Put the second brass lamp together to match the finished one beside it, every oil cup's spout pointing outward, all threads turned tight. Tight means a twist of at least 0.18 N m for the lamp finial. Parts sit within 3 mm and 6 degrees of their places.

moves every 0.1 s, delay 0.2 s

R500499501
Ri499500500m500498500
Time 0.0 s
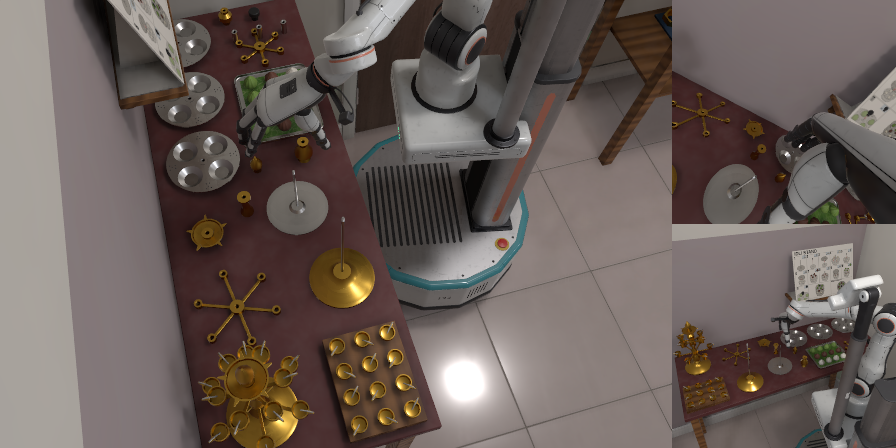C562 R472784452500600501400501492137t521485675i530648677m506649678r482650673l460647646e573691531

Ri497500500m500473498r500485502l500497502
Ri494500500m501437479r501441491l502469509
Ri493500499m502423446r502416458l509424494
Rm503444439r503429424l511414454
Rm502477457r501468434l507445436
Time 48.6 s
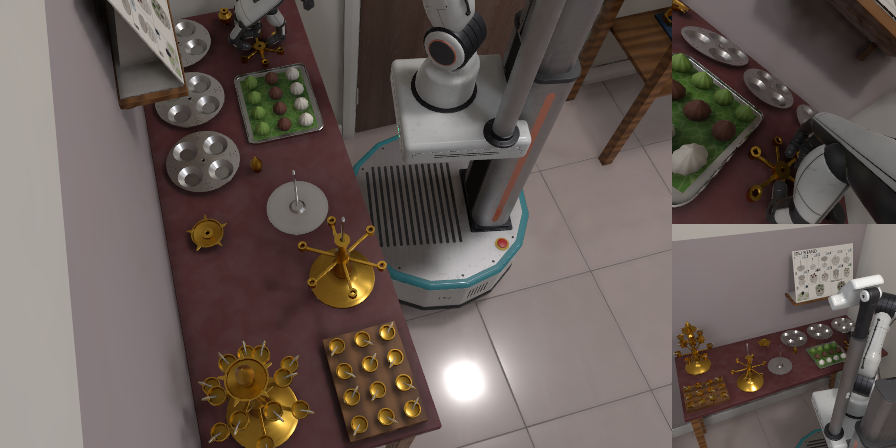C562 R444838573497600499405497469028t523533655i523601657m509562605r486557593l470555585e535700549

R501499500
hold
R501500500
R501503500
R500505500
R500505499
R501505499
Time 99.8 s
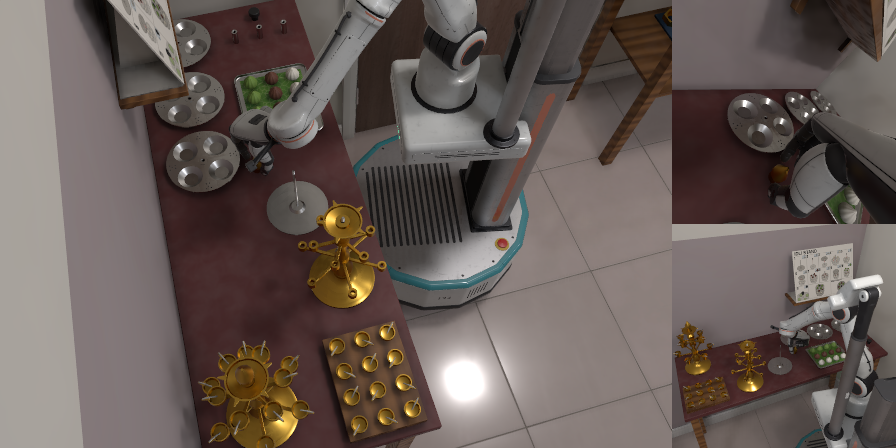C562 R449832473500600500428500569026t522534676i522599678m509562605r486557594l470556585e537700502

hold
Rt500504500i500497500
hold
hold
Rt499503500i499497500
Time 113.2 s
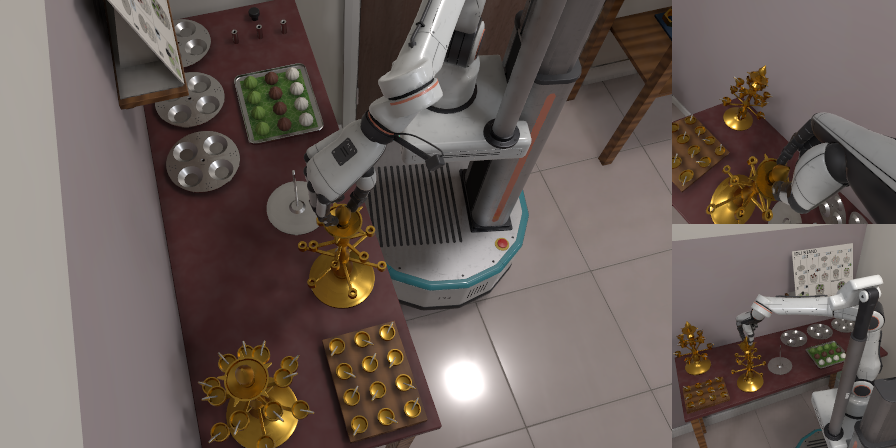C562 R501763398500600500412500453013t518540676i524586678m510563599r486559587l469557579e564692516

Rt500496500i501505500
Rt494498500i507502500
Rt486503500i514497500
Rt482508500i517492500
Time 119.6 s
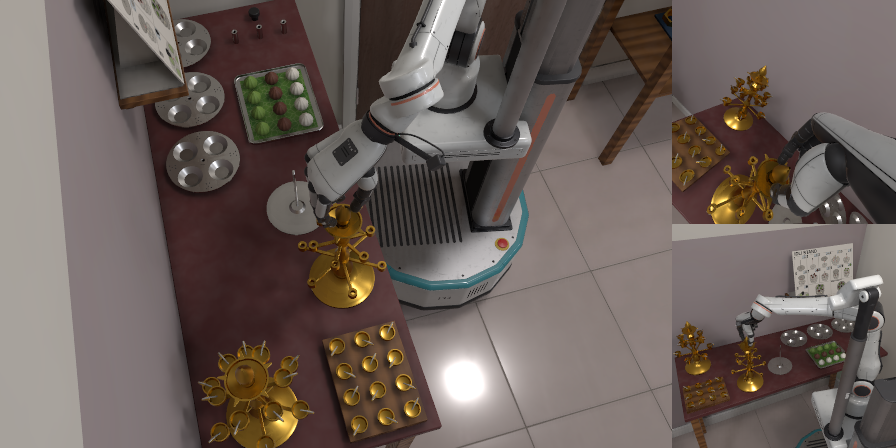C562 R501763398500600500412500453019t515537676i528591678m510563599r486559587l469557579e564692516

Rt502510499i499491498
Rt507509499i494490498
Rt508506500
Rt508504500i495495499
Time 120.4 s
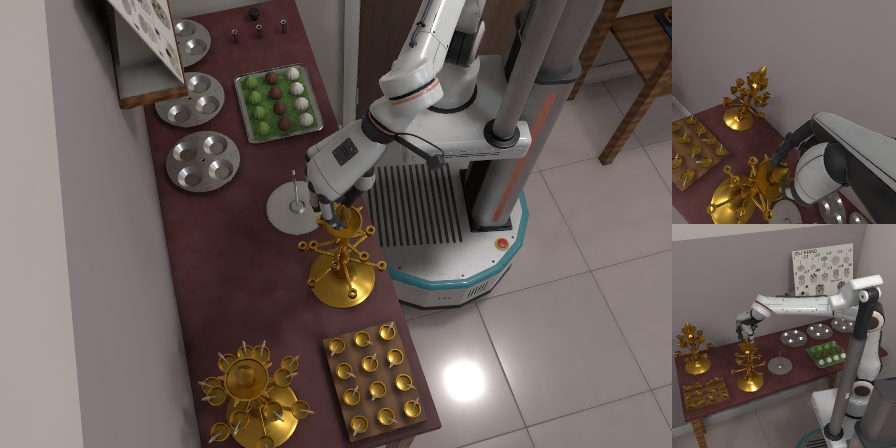C562 R501763398500600500412500453004t504547676i537580678m510563599r486559587l469557579e564692516

Rt513505499i492495498
Rt512506498i493494498
Rt511508498i494493498
Rt506499500i496501500
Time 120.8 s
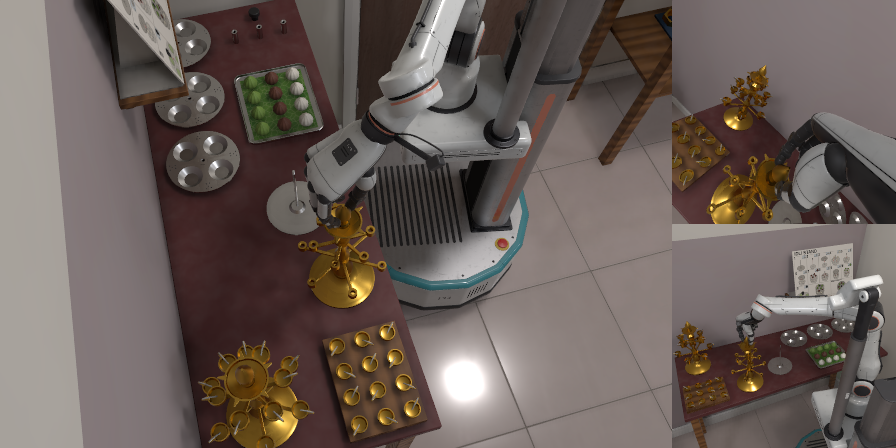C562 R501763398500600500412500453011t513542676i529585678m510563599r486559587l469557579e564692516

Rt503497500i498503500
Rt502496500i500505500
Rt498497500i503503500
Rt490500500i510500500
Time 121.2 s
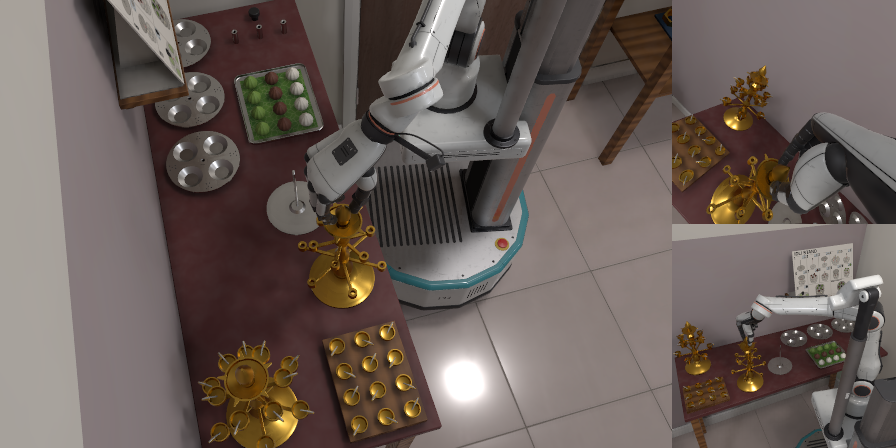C562 R501763398500600500412500453017t520538677i522588678m510563599r486559587l469557579e564692516

Rt483505500i515495500
Rt482509499i516491499
Rt490510499i510491499
Rt499510500i502491499
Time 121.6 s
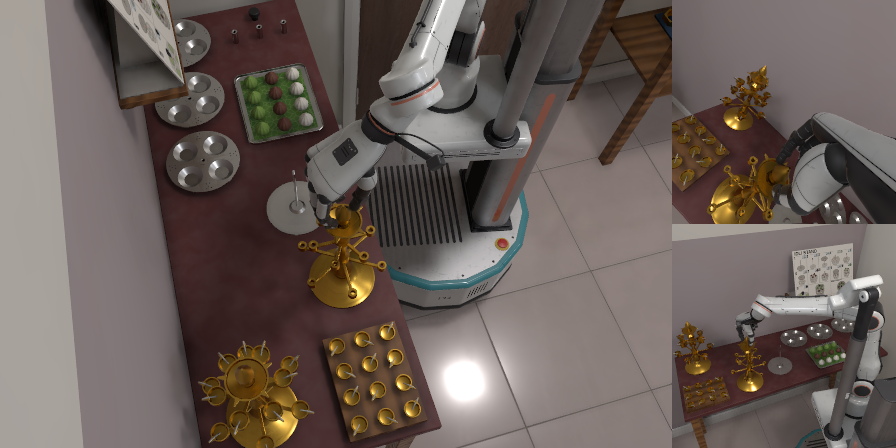C562 R501763398500600500412500453015t507539677i535588678m510563599r486559587l469557579e564692516

Rt506510500i496491499
Rt508509499i494491498
Rt508505500i495495499
Rt508504500i495496498
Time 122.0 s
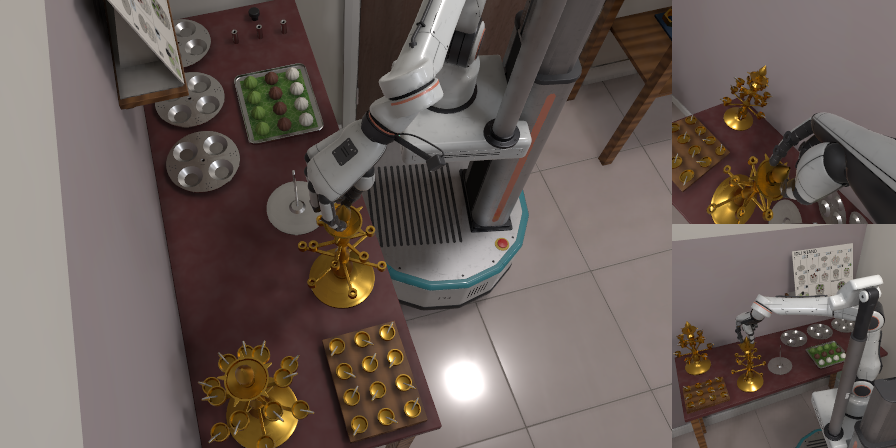C562 R501763398500600500412500453000t503549676i540578678m510563599r486559587l469557579e564692516

Rt510503500i495496498
Rt511503499i494497497
Rt512503498i492497497
Rt513504498i492496497
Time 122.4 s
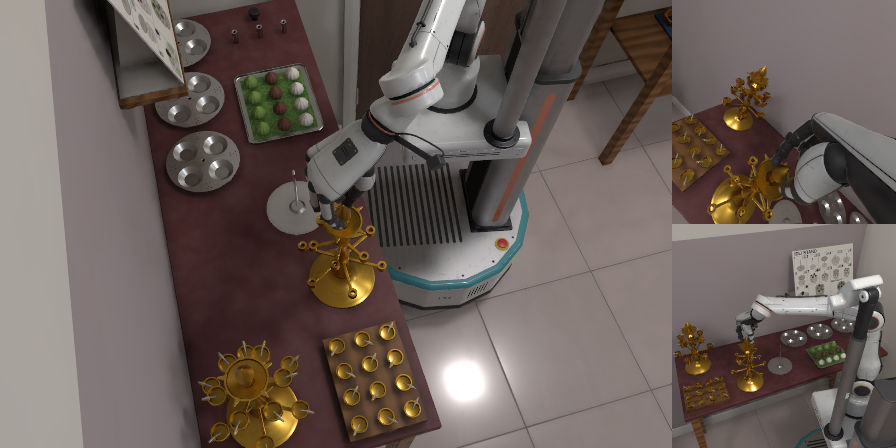C562 R501763398500600500412500453005t506546677i536580678m510563599r486559587l469557579e564692516

Rt513506498i492494498
Rt512507498i494493498
hold
Rt503499500i497502500
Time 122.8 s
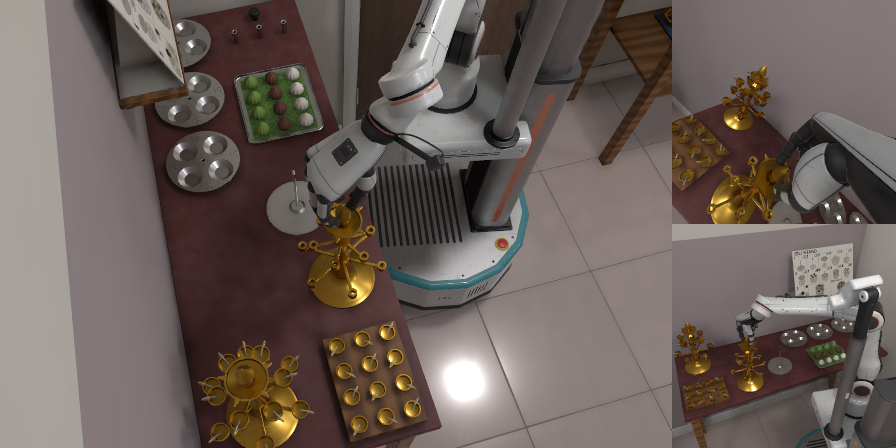C562 R501763398500600500412500453012t514541676i527585678m510563599r486559587l469557579e564692516

Rt502496500i499505500
Rt500496500i501505500
Rt494498500i507502500
Rt486503500i514497500
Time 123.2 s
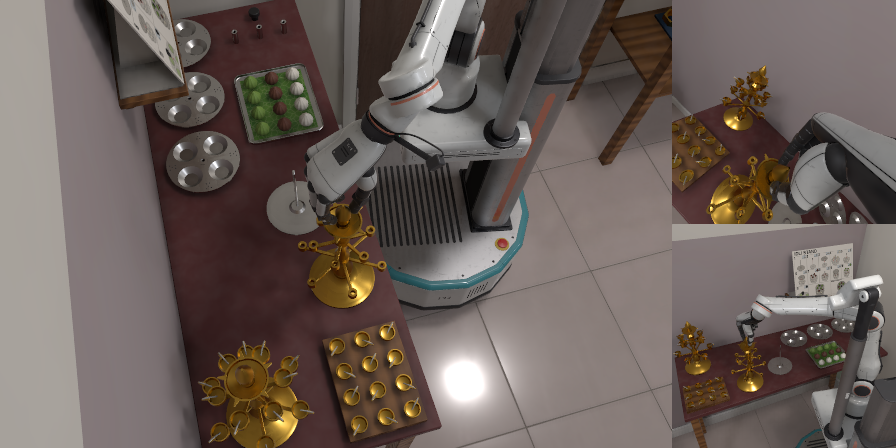C562 R501763398500600500412500453017t521538676i522589678m510563599r486559587l469557579e564692516

Rt482508500i517492500
Rt486510499i512490499
Rt494510499i504491499
Rt503509499i497491498
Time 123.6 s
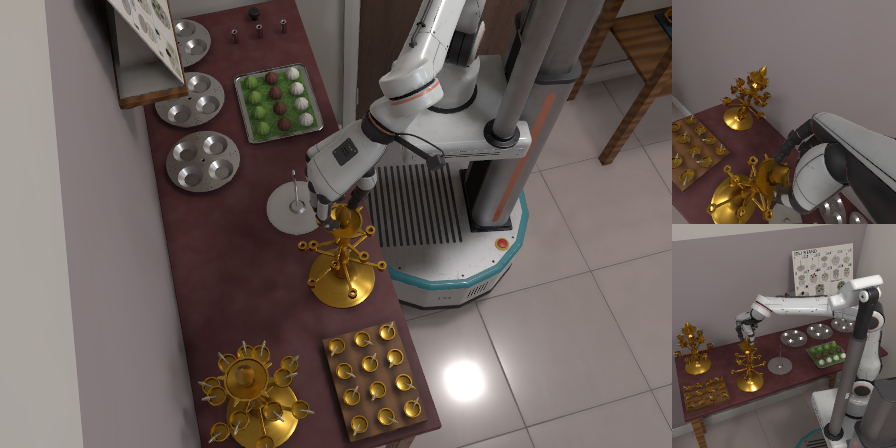C562 R501763398500600500412500453012t504541677i539586678m510563599r486559587l469557579e564692516

Rt507509500i494491498
Rt508505501i495494499
Rt508504500
Rt509503500i495496498
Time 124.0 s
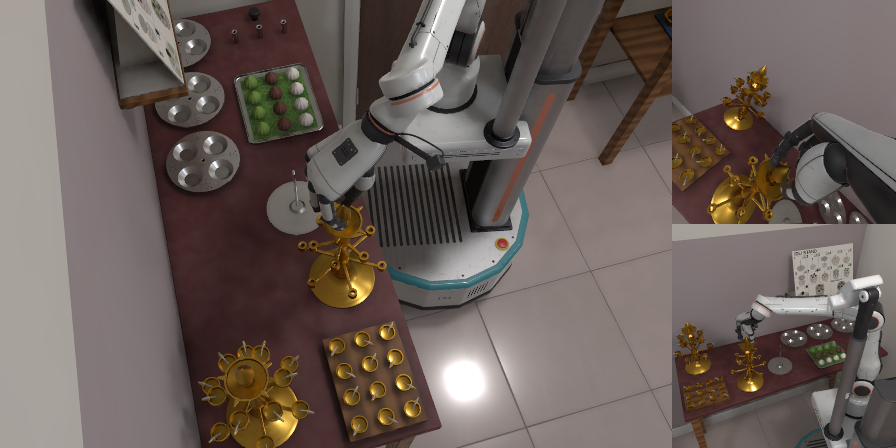C562 R501763398500600500412500453000t503549676i539578677m510563599r486559587l469557579e564692516

Rt510503499i494496497
Rt512503498i493497497
Rt513504498i492496497
Rt513505498i492495497
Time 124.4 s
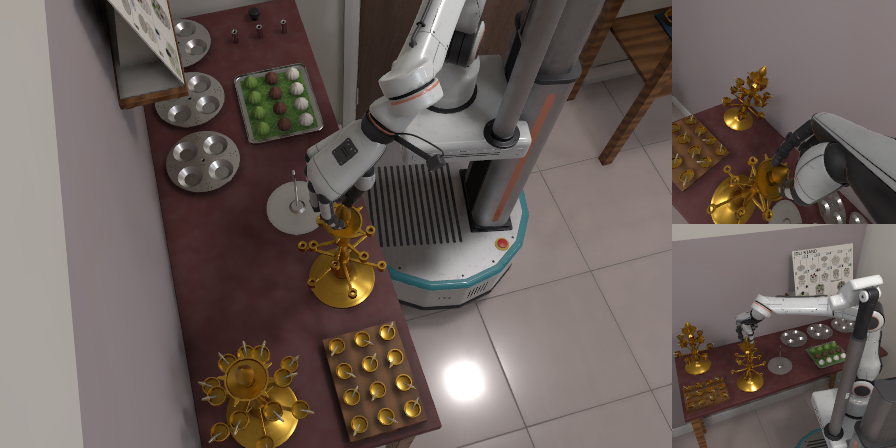C562 R501763398500600500412500453005t506546677i536581678m510563599r486559587l469557579e564692516

Rt512507498i493494497
Rt510508498i495493498
Rt505499500i496501500
Rt503497500i498504500
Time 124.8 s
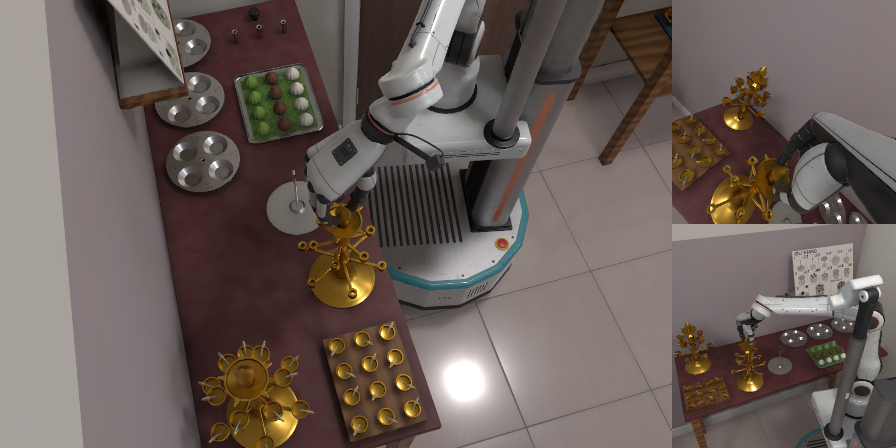C562 R501763398500600500412500453013t516541676i525586678m510563599r486559587l469557579e564692516

Rt502496500i500504500
Rt497497500i505503500
Rt489501500i512499500
Rt482506500i516494500
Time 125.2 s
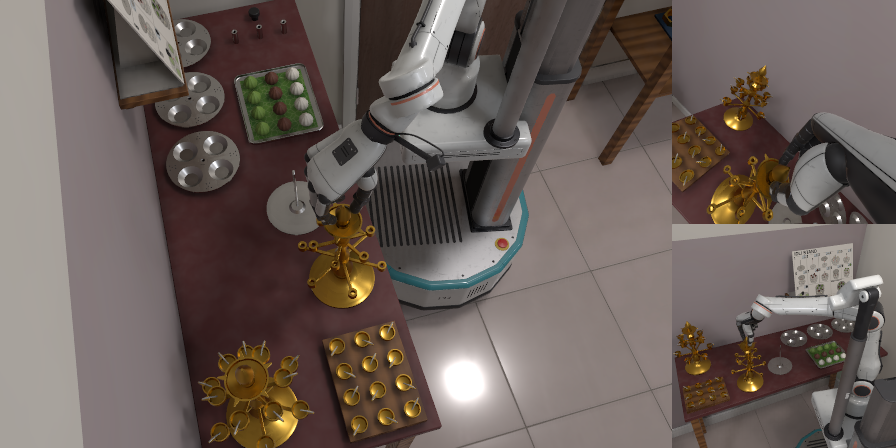C562 R501763398500600500412500453019t521537676i522590678m510563599r486559587l469557579e564692516

Rt483510500i515491500
Rt491510500i508491500
Rt501509500i500491499
Rt507509499i495491498
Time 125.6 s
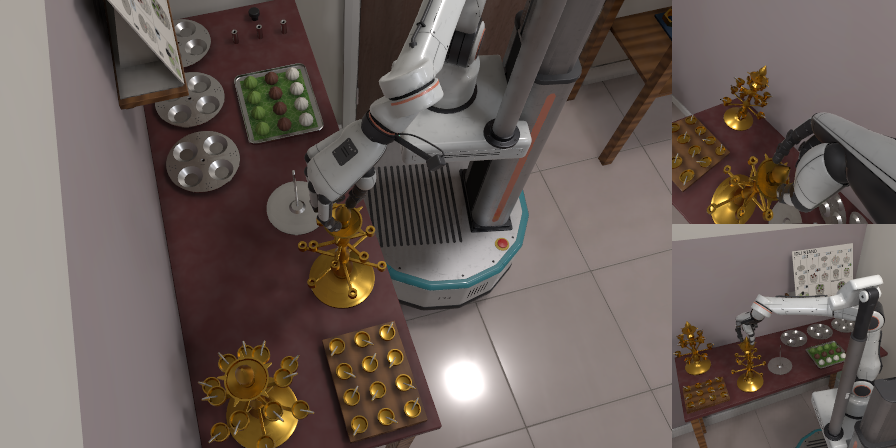C562 R501763398500600500412500453009t501543677i541584678m510563599r486559587l469557579e564692516

Rt507508499i494491498
Rt508505499i496495498
Rt508504500i495496498
Rt510503500i494497498
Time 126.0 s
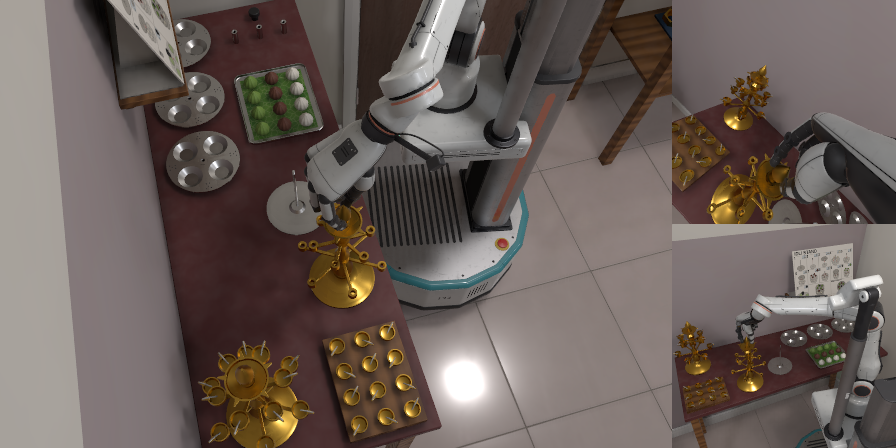C562 R501763398500600500412500453000t503549676i539578678m510563599r486559587l469557579e564692516

Rt511503499i493497498
Rt513503498i493496497
Rt513505498i492495497
Rt513506498i493494497
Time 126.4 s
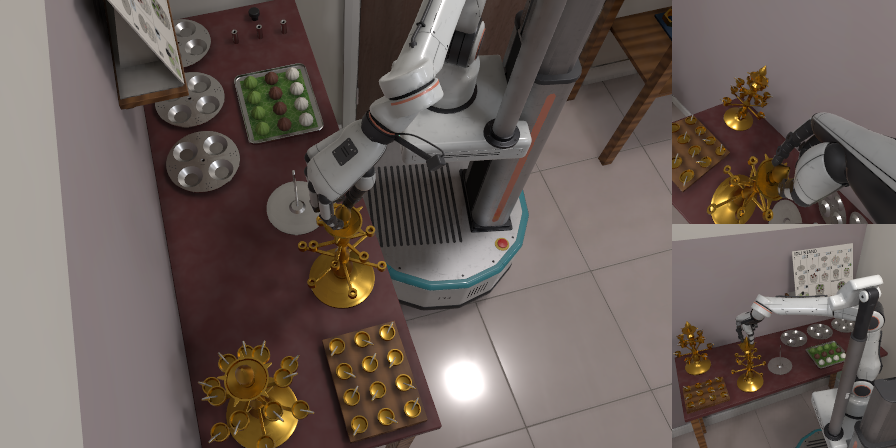C562 R501763398500600500412500453006t507545677i534582678m510563599r486559587l469557579e564692516

Rt511508498i493493498
Rt509509498
Rt504498500i498503500
Rt502495500i500505500
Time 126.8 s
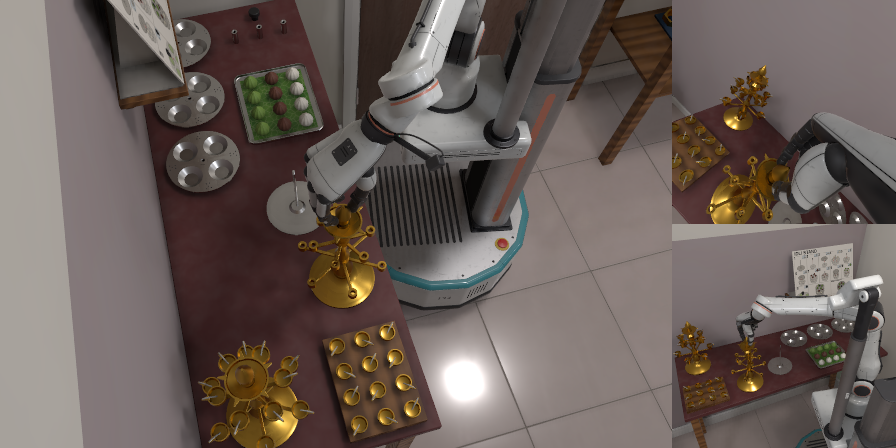C562 R501763398500600500412500453013t517540677i524586678m510563599r486559587l469557579e564692516

Rt499496500i502504500
R500500501t491499500i508501500
Rt484504500i515496500
Rt482509500i517492500
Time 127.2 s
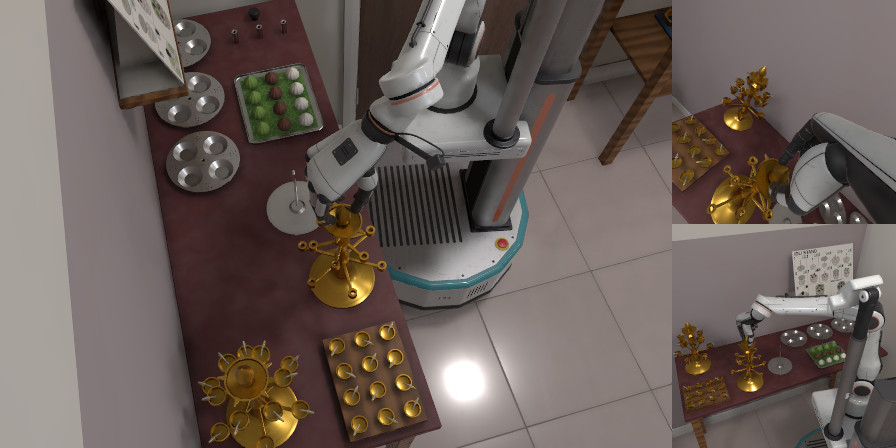C562 R501763398500600500412500453019t521536677i523590678m510563599r486559587l469557579e564692516

Rt488510499i511491499
Rt497510499i503491499
Rt504509499i496491498
Rt507509499i494491498
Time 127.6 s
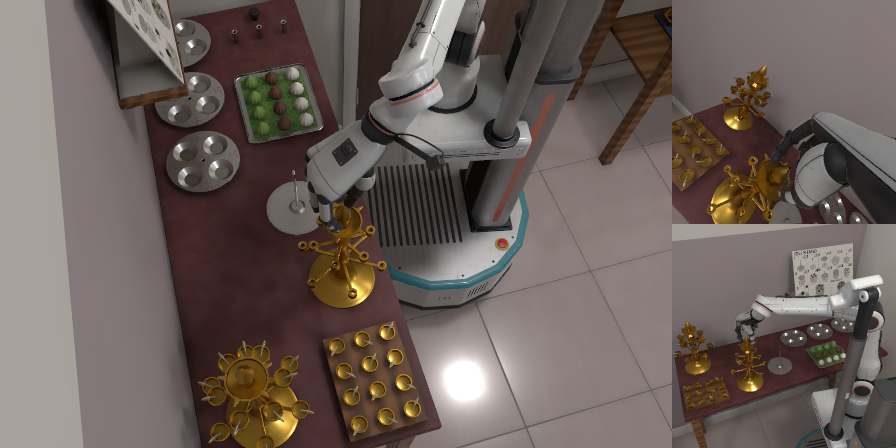C562 R501763398500600500412500453006t501545676i542582678m510563599r486559587l469557579e564692516

Rt508505500i495494498
Rt508504500i496495498
Rt509503500i495496498
Rt511503499i494497498
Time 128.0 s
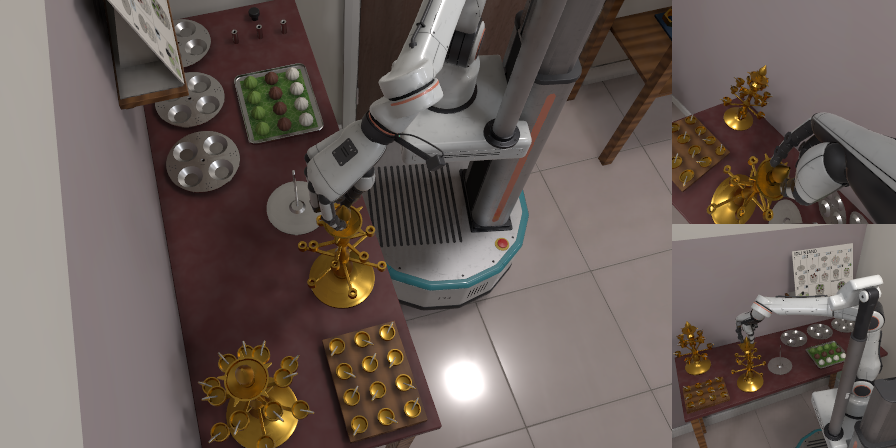C562 R501763398500600500412500453002t503548676i538578678m510563599r486559587l469557579e564692516

Rt512503499i492497498
Rt513504498i492496497
Rt513506498i492495497
Rt512507498i494494497
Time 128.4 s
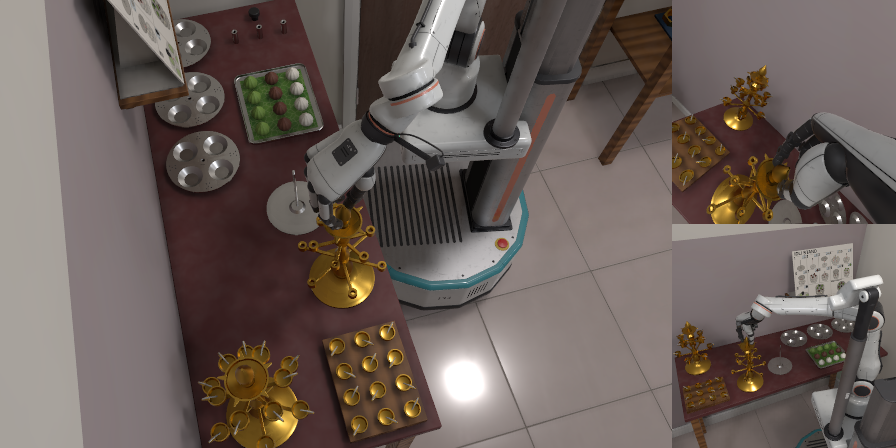C562 R501763398500600500412500453009t510543676i532583678m510563599r486559587l469557579e564692516

Rt510508498i496493498
Rt505499500i497501500
Rt503496500i499504500
Rt501496500i500505500
